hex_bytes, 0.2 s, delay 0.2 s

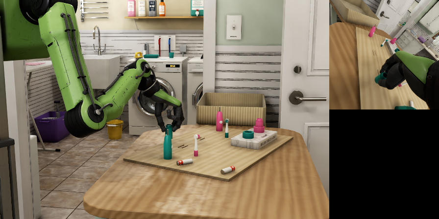R 13 355 1508, 3 100 -1, 95 -2 31, 16, tips 16 29 124, 24 61 125, 6 60 125, -10 41 60. Base. Camera 1292, 0 19 98, 100 1 0

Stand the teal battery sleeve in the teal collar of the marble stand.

7C3A267C87E77D78CEFC87FF8287EC8007E37F07FA7E07E8800800800800800800
